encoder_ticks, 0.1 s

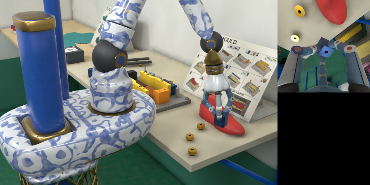R joints -13 26 -38 132 24 20 25, 391 -165 930, 8 -18 -98, 35 -91 20, 27, tips 0 -17 142, 23 8 145, -23 8 145. Torso joints 591. Base. Camera -402 -961 1487, 47 79 -40, 86 -51 -1
1903,2349,1615,3552,2322,2274,2337,27,0,-17,142,23,8,145,-23,8,145,591,0,0,2048

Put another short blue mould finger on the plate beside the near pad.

1814,2299,1518,3539,2250,2347,2397,13,0,-5,136,-7,-4,128,8,-2,128,591,0,0,2048
